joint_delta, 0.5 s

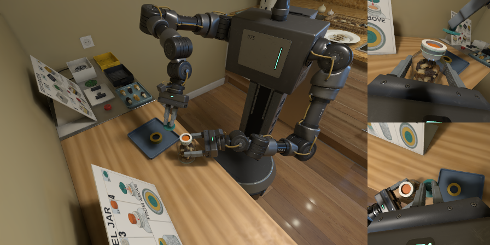R joints 107 24 -104 108 -63 -19 -27, 612 -106 1030, 55 20 -81, 33 -94 0, 16. L joints 22 11 -32 103 -22 -25 -151, 596 -25 937, 68 -72 -12, -73 -69 0, 80. Torso joints 724. Base. Camera 964 339 1585, -50 -51 -70, -69 72 -4

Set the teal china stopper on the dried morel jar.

R481416519459514507473493 L504499493484486488504490 T499 B500500500
